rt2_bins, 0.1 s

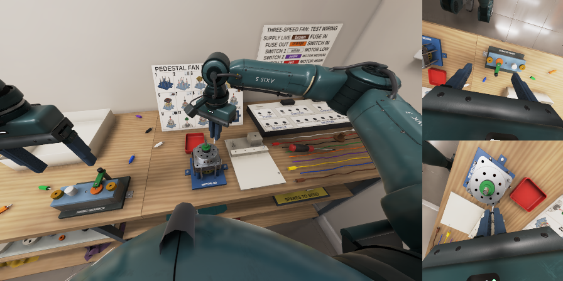R 452 -84 149, 0 0 -100, 70 71 0, 8. L 333 261 231, 1 -1 -100, -1 100 -1, 88. Base. Head -10 45. Camera 109 -13 473, 70 -12 -71, -17 -99 0

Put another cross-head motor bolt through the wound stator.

0 128 129 126 128 128 128 242 128 128 128 128 128 128 52 128 128 128 128 128
